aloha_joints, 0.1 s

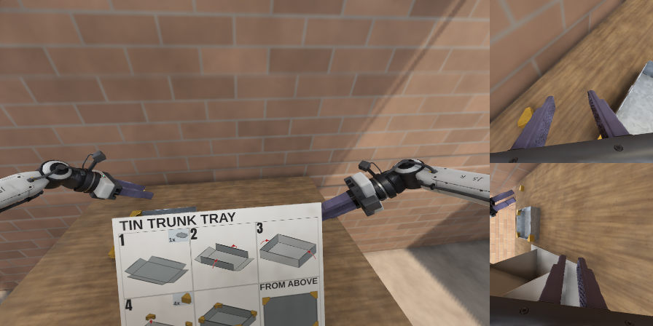R joints 96 39 -122 63 -15 68 -12, 542 -148 115, -12 78 -62, 10 -61 -79, 20. L joints 63 75 -74 72 -60 45 -48, 588 477 80, 59 -36 -72, -49 -87 4, 59. Torso joints 381. Base. Camera 158 14 531, 83 13 -54, 16 -99 0
[1.102, 1.305, -1.285, 1.262, -1.047, 0.790, -0.841, 0.46, 1.681, 0.679, -2.132, 1.101, -0.268, 1.195, -0.217, 0.16, 0.381, 0.000, 0.000, 0.000]

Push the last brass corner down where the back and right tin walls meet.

[1.182, 1.233, -1.339, 1.097, -1.096, 0.796, -0.780, 0.46, 1.682, 0.678, -2.132, 1.100, -0.268, 1.197, -0.216, 0.16, 0.380, 0.000, 0.000, 0.000]
